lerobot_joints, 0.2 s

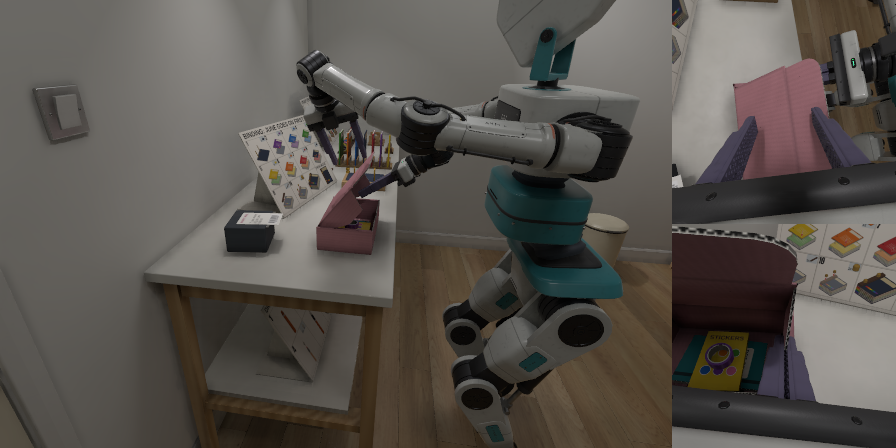R joints 79 33 -100 132 -162 98 106, 491 -111 897, 83 -5 -56, -9 -99 -5, 2. L joints 95 4 -67 42 -74 105 -42, 528 -18 1035, -27 -42 -87, -96 3 29, 73. Torso joints 308. Base. Camera 407 957 1289, 14 -89 -42, -99 -16 1
{"right_j1.pos": 78.8, "right_j2.pos": 33.3, "right_j3.pos": -100.1, "right_j4.pos": 132.3, "right_j5.pos": -162.4, "right_j6.pos": 98.3, "right_j7.pos": 106.0, "right_grip.pos": 2, "left_j1.pos": 94.6, "left_j2.pos": 4.2, "left_j3.pos": -66.6, "left_j4.pos": 42.5, "left_j5.pos": -73.6, "left_j6.pos": 104.8, "left_j7.pos": -41.7, "left_grip.pos": 57, "t1.pos": 308.3, "forward.pos": 0.0, "left.pos": 0.0, "turn_left.pos": 0.0}

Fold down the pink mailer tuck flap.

{"right_j1.pos": 78.7, "right_j2.pos": 33.4, "right_j3.pos": -100.0, "right_j4.pos": 132.3, "right_j5.pos": -162.3, "right_j6.pos": 98.1, "right_j7.pos": 106.0, "right_grip.pos": 0, "left_j1.pos": 94.6, "left_j2.pos": 4.0, "left_j3.pos": -66.9, "left_j4.pos": 42.2, "left_j5.pos": -74.0, "left_j6.pos": 104.6, "left_j7.pos": -42.1, "left_grip.pos": 57, "t1.pos": 308.3, "forward.pos": 0.2, "left.pos": -0.1, "turn_left.pos": 0.0}
